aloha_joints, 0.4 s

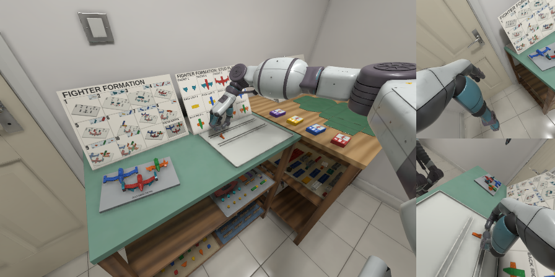R joints 136 65 -106 79 133 -77 -84, 745 -450 47, 0 1 -100, 0 100 1, 0, tips 24 44 133, 27 73 136, 8 54 93. L joints 118 86 -52 137 82 -87 51, 541 345 244, 0 0 -100, -100 0 0, 119, tips 22 14 152, 30 -130 154, 6 -130 154. Torso joints 283. Base. Head -34 36. Camera 250 -49 448, 68 -45 -58, -55 -83 0
[2.055, 1.494, -0.912, 2.399, 1.438, -1.524, 0.889, 1.00, 0.022, 0.014, 0.152, 0.030, -0.130, 0.154, 0.006, -0.130, 0.154, 2.365, 1.133, -1.858, 1.375, 2.319, -1.338, -1.467, 0.00, 0.024, 0.044, 0.133, 0.027, 0.073, 0.136, 0.008, 0.054, 0.093, 0.283, 0.000, 0.000, 0.000, -0.587, 0.623]

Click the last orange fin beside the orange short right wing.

[2.054, 1.497, -0.913, 2.400, 1.439, -1.521, 0.888, 1.00, 0.022, 0.014, 0.152, 0.030, -0.130, 0.154, 0.006, -0.130, 0.154, 2.350, 1.111, -1.864, 1.350, 2.323, -1.367, -1.521, 0.00, 0.024, 0.044, 0.133, 0.027, 0.072, 0.136, 0.008, 0.054, 0.093, 0.284, 0.000, 0.000, -0.001, -0.585, 0.624]
